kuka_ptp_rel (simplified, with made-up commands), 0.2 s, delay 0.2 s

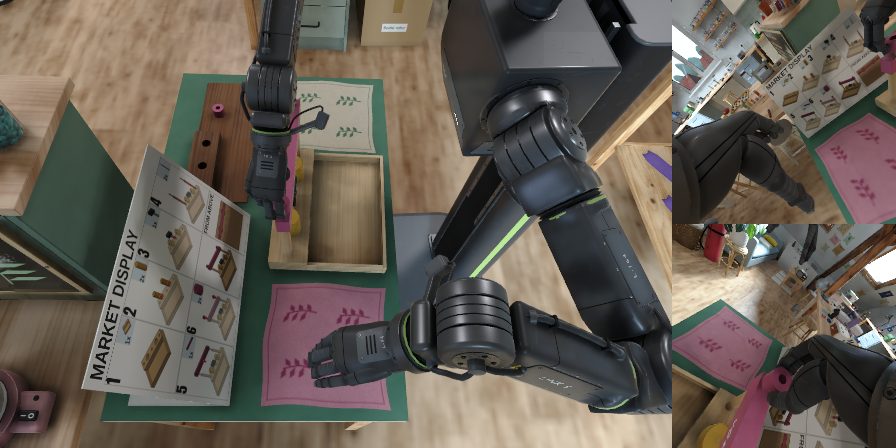R joints 104 3 -107 88 104 -37 3, 447 180 1007, -2 1 -100, 19 98 1, 21, tips 13 20 104, 20 54 106, 5 52 105, -8 36 47, -18 35 43. L joints -56 65 83 128 85 -81 13, 344 453 1085, 0 0 -100, -100 0 0, 81, tips 13 10 103, 18 -89 104, 3 -90 105, -11 -90 102, -24 -88 86. Torso joints 728. Base. Camera 397 559 1644, -6 -47 -88, -100 6 4

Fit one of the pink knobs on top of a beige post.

R: PTP_REL {A1 -0.20, A2 0.04, A3 0.05, A4 -0.19, A5 -0.01, A6 -0.07, A7 -0.25}
R: GRIP(6.2)
R: SET_ring({ring_x 0.1, ring_y 1.7, ring_z -0.7})
